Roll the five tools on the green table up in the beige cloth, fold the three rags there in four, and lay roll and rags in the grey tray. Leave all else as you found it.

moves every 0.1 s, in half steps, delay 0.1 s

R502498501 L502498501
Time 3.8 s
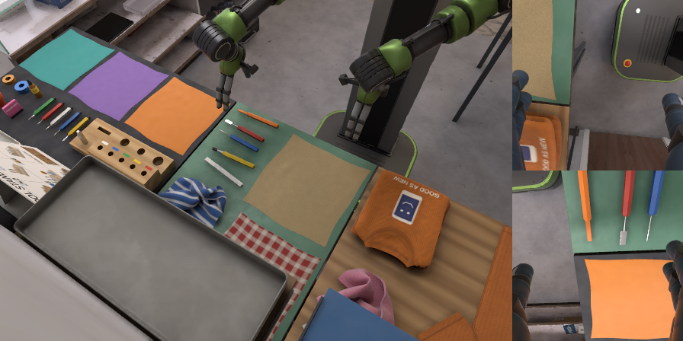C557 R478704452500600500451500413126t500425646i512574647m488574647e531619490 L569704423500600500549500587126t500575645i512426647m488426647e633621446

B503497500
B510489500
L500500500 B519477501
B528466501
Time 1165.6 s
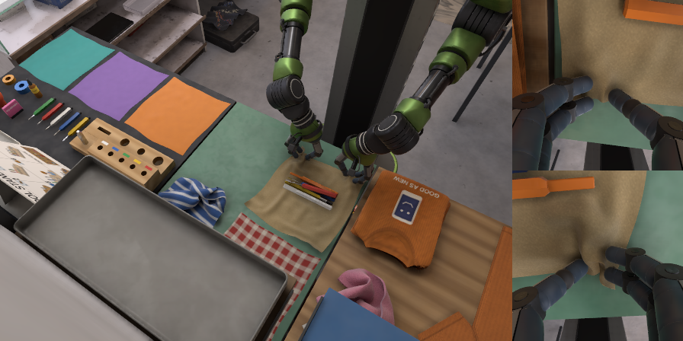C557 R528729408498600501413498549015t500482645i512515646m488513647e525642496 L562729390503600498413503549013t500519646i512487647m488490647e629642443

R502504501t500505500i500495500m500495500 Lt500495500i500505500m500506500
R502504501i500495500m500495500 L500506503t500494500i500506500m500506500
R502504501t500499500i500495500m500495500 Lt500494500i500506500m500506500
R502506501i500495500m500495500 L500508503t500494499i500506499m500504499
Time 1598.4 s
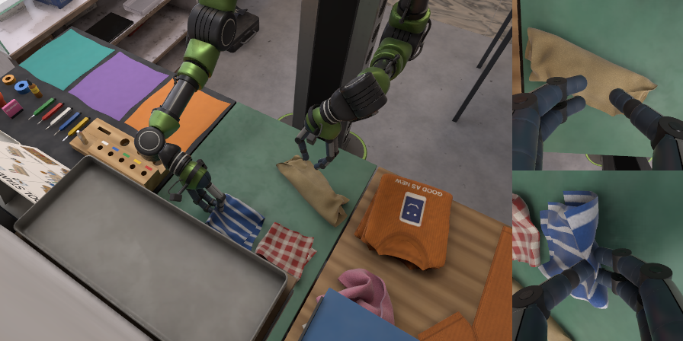C557 R466723362542585467421552533000t500488644i512505647m488502646e466653457 L531702385487596476417502556022t500520646i512481647m488481647e595669462

R479518514499500494500
R480516513499500494500
R483514512499500494500
R487508508
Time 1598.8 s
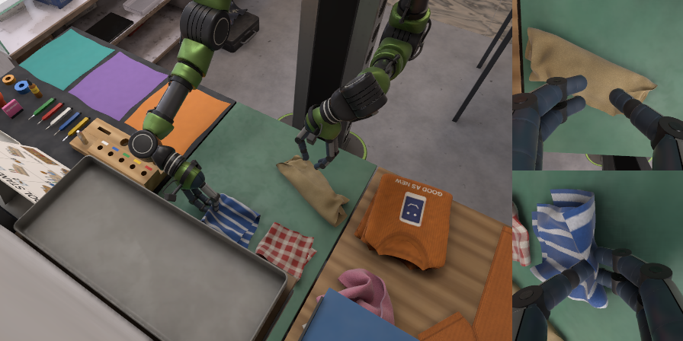C557 R462727364545583466423555532000t500488644i512505647m488502646e462649454 L531702385487596476417502556022t500520646i512481647m488481647e595669462

hold
R500500503
hold
hold
hold
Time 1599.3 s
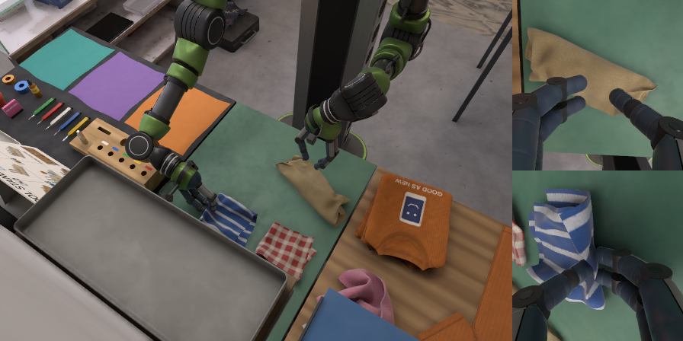C557 R461728364546582466423556532000t500488644i512505647m488502646e461648453 L531702385487596476417502556022t500520646i512481647m488481647e595669462

R504496501t500512495i500489495
R506496499t500507497i500495497m500497498
R507494500t500498500i500506499m500509500
R508494499t500492501i500514500m500517501
R508494499t500490502i500515500m500517501
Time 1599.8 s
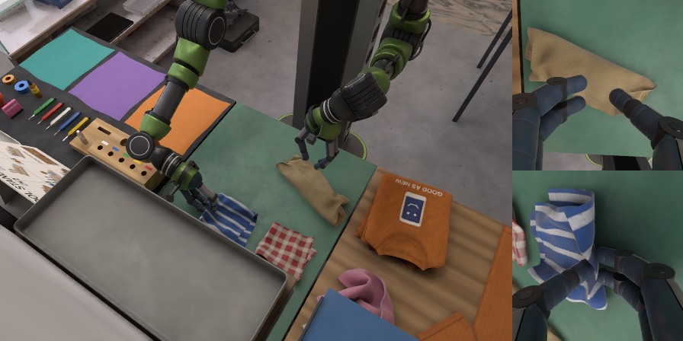C557 R462728364546582466423556532005t500487644i512509646m488509646e462649454 L531702385487596476417502556022t500520646i512481647m488481647e595669462

R508494499m500512501
Ri500505500m500505500
Rt500499500
hold
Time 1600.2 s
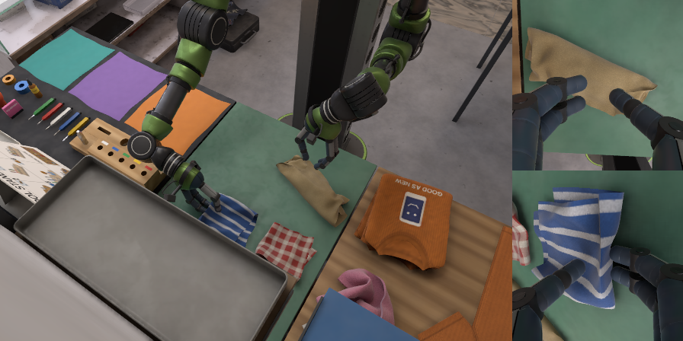C557 R463727364546582466423556532024t500479646i512520646m488520646e462649454 L531702385487596476417502556022t500520646i512481647m488481647e595669462

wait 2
R494496505
R486496509
R479496514
R478494516
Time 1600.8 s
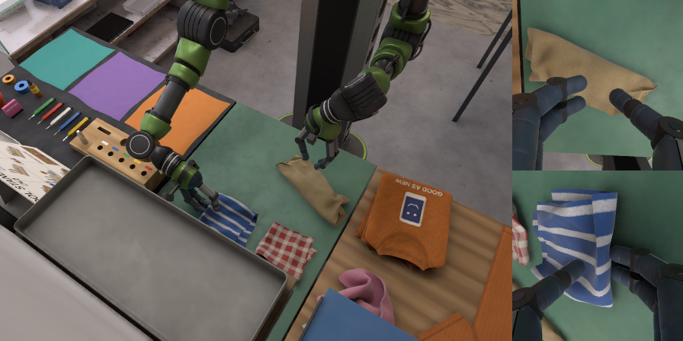C557 R461727365546582466423556532024t500479645i512520646m488520646e461649454 L531702385487596476417502556022t500520646i512481647m488481647e595669462

R477490517498500506500
R476484519499500512500
R477476520498502516500
R478472519500502517500
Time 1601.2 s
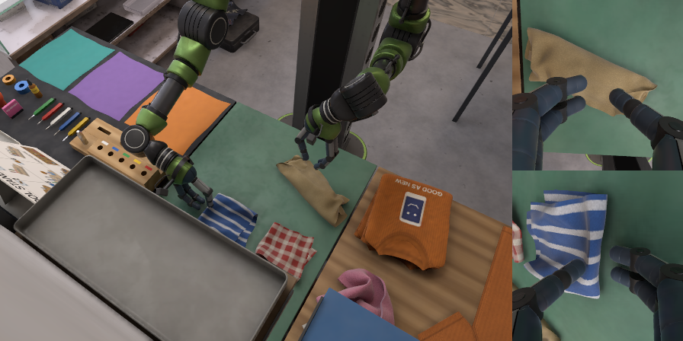C557 R456725367541584466421552532024t500479645i512520646m488520646e463653460 L531702385487596476417502556022t500520646i512481647m488481647e595669462

R480470517497504520500
R481472516496504525500
R480472513495506526500
R483470510497506528500
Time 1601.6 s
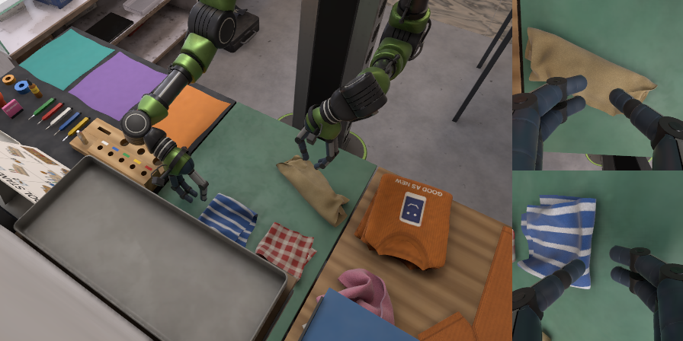C557 R452720370528588463415541533024t500479645i512520646m488520646e468659467 L531702385487596476417502556022t500520646i512481647m488481647e595669462

R482470507495506529500
R482470507495506529500
R484468505494506528500
R482468504494506528500
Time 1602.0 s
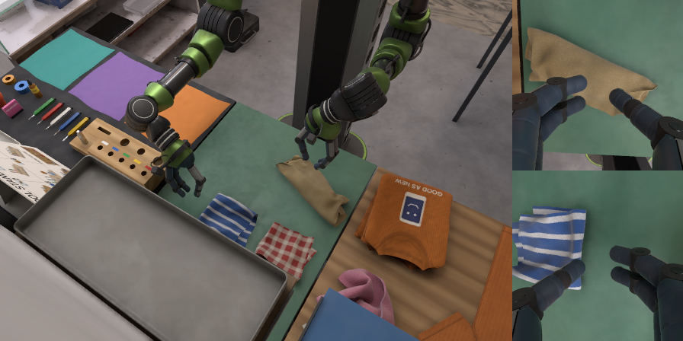C557 R449715371512591460411527535024t500479645i512520646m488520646e472662473 L531702385487596476417502556022t500520646i512481647m488481647e595669462

R484468501494506528500
R484468498495506526500
R491478498496504519500
R496486499
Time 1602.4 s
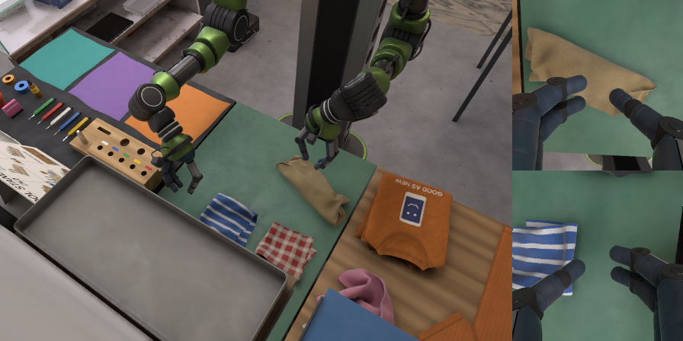C557 R446710371498590457409515538024t500479645i512520646m488520646e475664476 L531702385487596476417502556022t500520646i512481647m488481647e595669462

hold
hold
hold
R496502485495504506500t500495500i500505500m500505500 L492502494499498502500
R491502466489508512500t500494500i500506500m500506500 L484506488495496504500
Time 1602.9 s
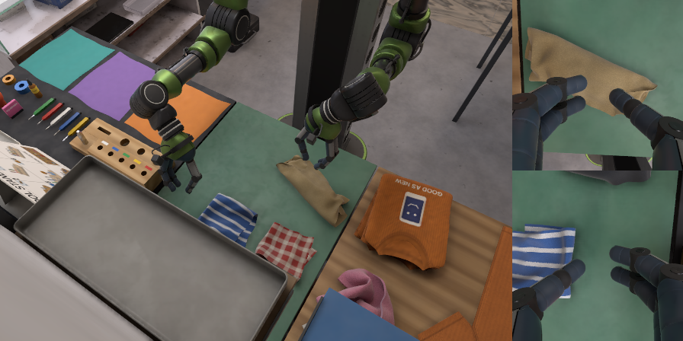C557 R445710370494590456409513538025t500478645i512521646m488521646e476664476 L531702385487596476417502556022t500520646i512481647m488481647e594669462

R487502450484510518500 L477510480494494505500
R485502446483510520500 L477512480492494507500
R484502448481508521500 L476510479492494507500
R484502448480508520500 L476512482491494506500
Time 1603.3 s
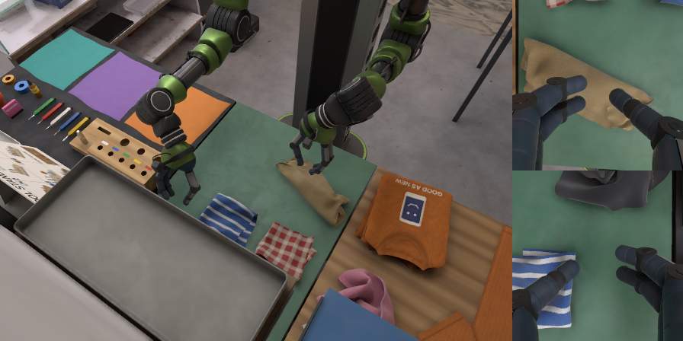C557 R442710361482584448410507543036t500473645i512526646m488526646e476663474 L527704381484595472415502553022t500520646i512481647m488481647e594669460

R484502448480510520500 L476510482491494506500
R484502448481510518500 L476510482491494506500
R484502448481510518500 L476510482492496507500
R487502450481508518500 L476510482492496507500
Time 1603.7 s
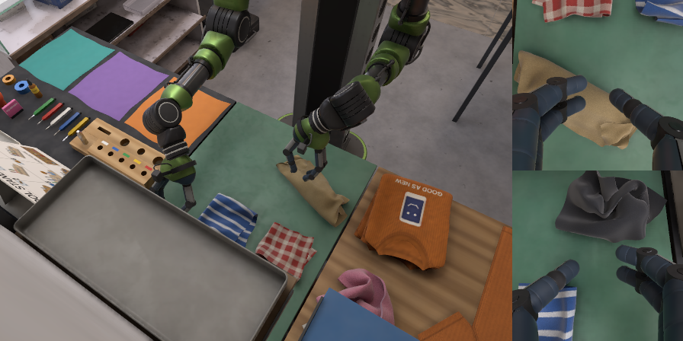C557 R439711351470575441412502547036t500473645i512526646m488526646e476662471 L522706378483593466413502550022t500520646i512481647m488481647e594670459

R491502466488506513500 L484506488
L492502494
hold
hold
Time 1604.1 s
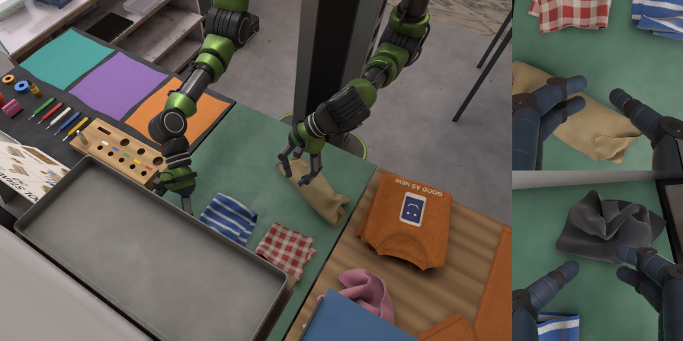C557 R438711346464570438413499549036t500473645i512526646m488526646e476662469 L520707376481591464413501549022t500520646i512481647m488481647e593670458

hold
hold
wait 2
R502496501e500512500 L502498501e498512496
Re502522501 Le496522495
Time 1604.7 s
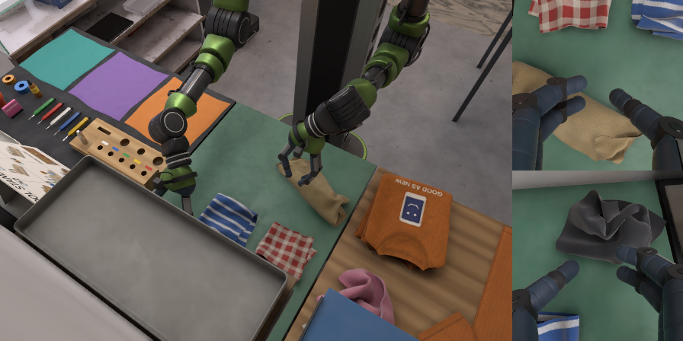C557 R438711346464570438413499549036t500473645i512526646m488526646e476662469 L520707376481591464413501549022t500520646i512481647m488481647e593670459

Re500532503 Le495532494
Re502536501 Le494538491
Re500542500 L499496502e493542490
Re500548500 Le492548487
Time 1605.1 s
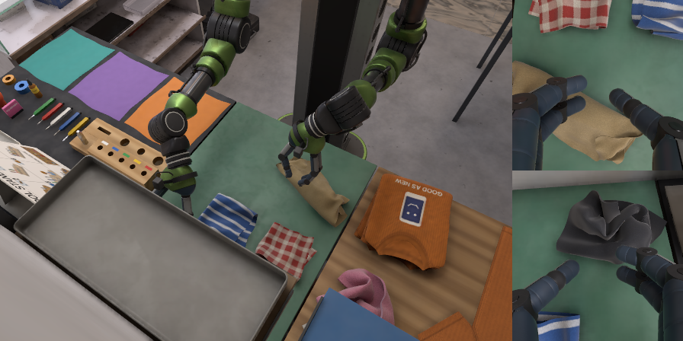C557 R438711346464570438413499549036t500473645i512526646m488526646e477668469 L520707376481591464413501549022t500520646i512481647m488481647e593676457

Re500550500 Le491550486
Re498550499 L502498501e489552484
Re500548497 Le489550484
Re498544496 Le489548484
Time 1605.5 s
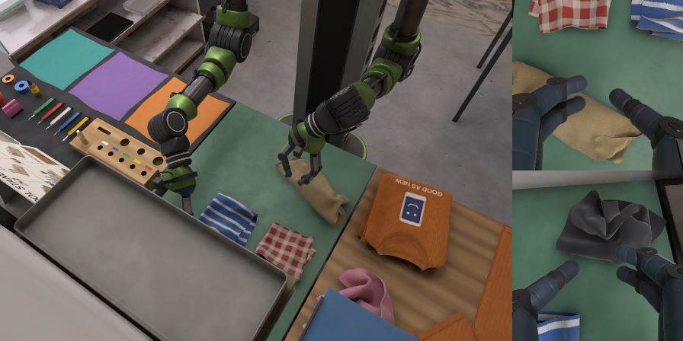C557 R438711346464570438413500549036t500473645i512526646m488526646e477677469 L520707376481591464413501549022t500520646i512481647m488481647e591685455

Re498540496 Le489542484
Re498532496 Le491536486
R500500500e498524496 L500500500e491526488
Re500516497 Le496518492
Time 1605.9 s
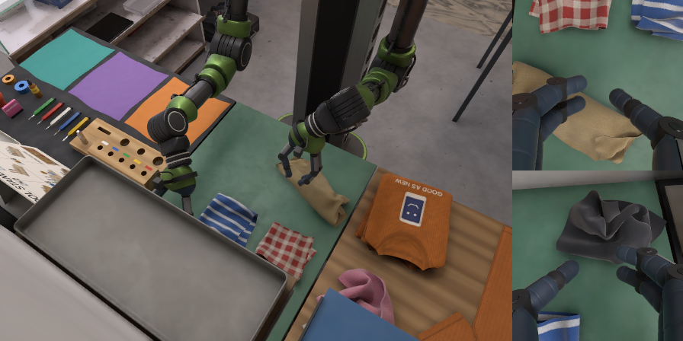C557 R438711346464570438413500549036t500473645i512526646m488526646e476682469 L520707376481591464413501549022t500520646i512481647m488481647e590690453

hold
R500498503
hold
L500500503
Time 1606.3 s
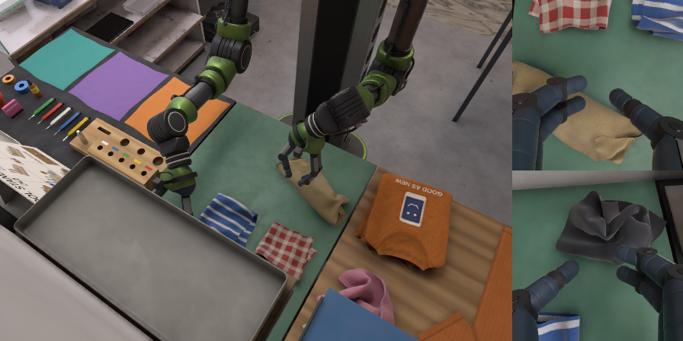C557 R438711346464570438413500549036t500473645i512526646m488526646e476684468 L520707376481591464413501549022t500520646i512481647m488481647e589692452

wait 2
R505504486500502500500t500498500i500502500m500502500
R509508472502502501500
R512512461
R512514461504502501500
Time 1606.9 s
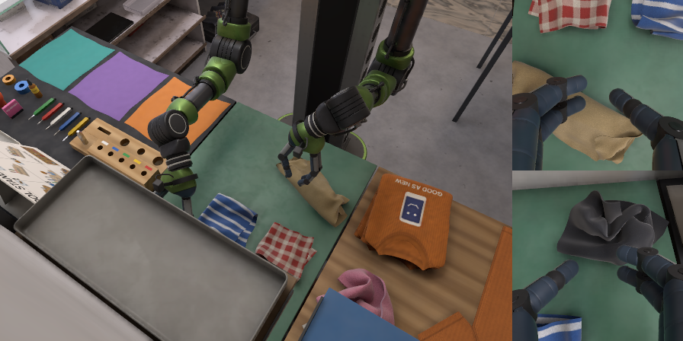C557 R438712343464570439414499550039t500472645i512527646m488527646e476682465 L520707376481591464413501549022t500520646i512481647m488481647e589692453

R511514463504502501500
R510514467504504501500
R509516469
R509518469504502501500
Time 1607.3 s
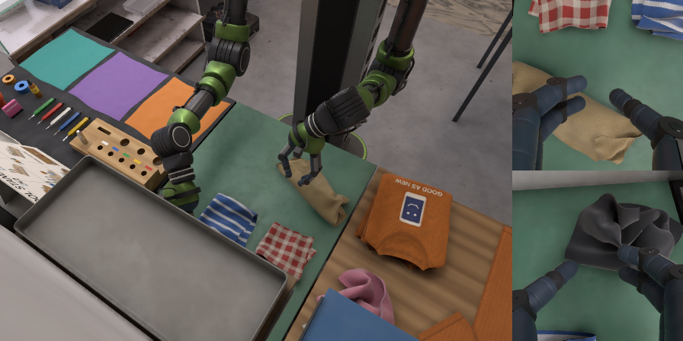C557 R440715337462571441414497552039t500471646i512528646m488528646e476679460 L520707376481591464413501549022t500520646i512481647m488481647e589692453

R507518470504502501500
R505518474
R504518475502502501500
R502518474502502501500
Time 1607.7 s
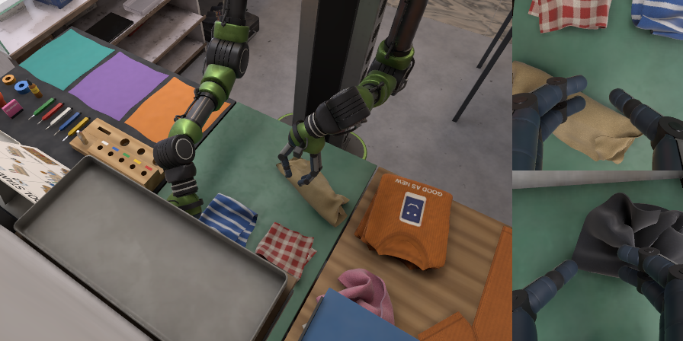C557 R441718332461573443415496552040t500471646i512528646m488528646e475676454 L520707376481591464413501549022t500520646i512481647m488481647e589692453

R502520474503504502500
R501522476
R500524483503502502500
R501526488504502501500
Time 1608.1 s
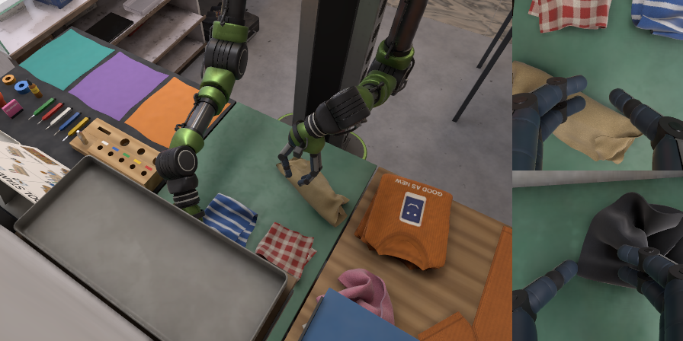C557 R441722327459573445416494554040t500471646i512528646m488528646e475672449 L520707376481591464413501549022t500520646i512481647m488481647e589692453

R501530496
R501532498
R502524501
hold
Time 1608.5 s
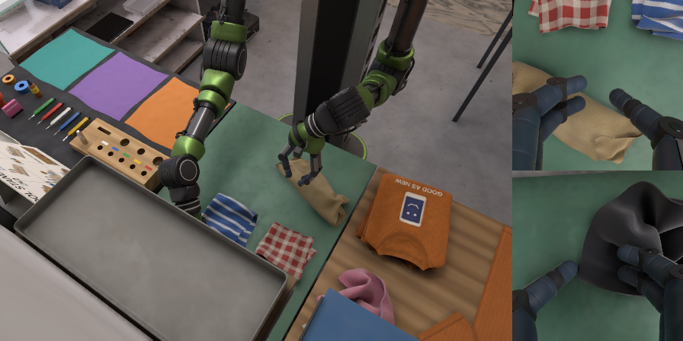C557 R441728325459574447417493555040t500471646i512528646m488528646e474670446 L520707376481591464413501549022t500520646i512481647m488481647e589692453

hold
hold
hold
Rt500505500i500495500m500496500
hold
